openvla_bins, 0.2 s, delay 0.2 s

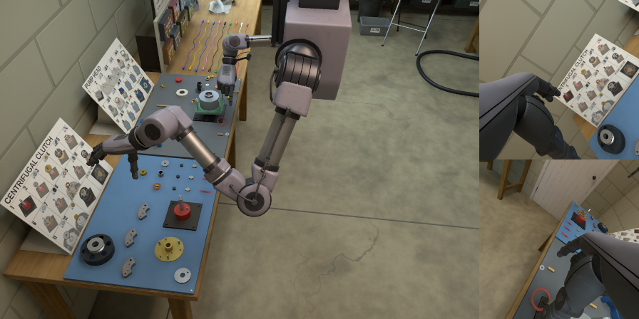R -41 -286 1806, -1 71 70, -16 69 -70, 64, tips 15 -6 124, 26 102 125, 5 44 75, -11 40 66, -27 38 59. L -350 21 1153, -29 79 55, 91 41 -11, 96, tips 15 12 123, 26 -105 124, 5 -106 125, -16 -106 122, -40 -102 103. Base. Camera 1213, 0 -71 -70

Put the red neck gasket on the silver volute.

121 138 138 134 126 170 120 128 129 128 127 123 128 128 128 128 128 128 128 128 128 128 128 128 128 128 128 128 255 128 128 128 128 128 128 128 128 128 128 128 128 128 128 128 128 128 128
